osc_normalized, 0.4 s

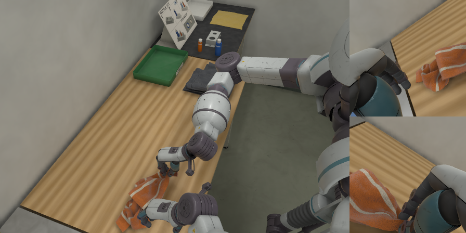R 604 -18 109, 9 -1 -100, 97 -21 9, 0, tips 22 45 154, 31 65 155, 6 63 156. L 547 241 188, 0 -1 -100, -99 14 -1, 71, tips 22 -13 153, 30 -104 155, 6 -104 154. Base. Camera 398 674 1136, 17 -69 -70, -97 -24 0

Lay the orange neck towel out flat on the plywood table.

[-0.108, -0.252, 0.038, -0.003, -0.001, 0.139, 0.99, 0.000, 0.000, 0.000, 0.000, 0.000, 0.000, 0.000, 0.000, 0.000, 0.000, 0.000, 0.000, 0.000, 0.000, 0.000, -0.19, 0.000, 0.000, 0.000, 0.000, 0.000, 0.000, 0.000, 0.000, 0.000, 0.000, 0.000, 0.000]
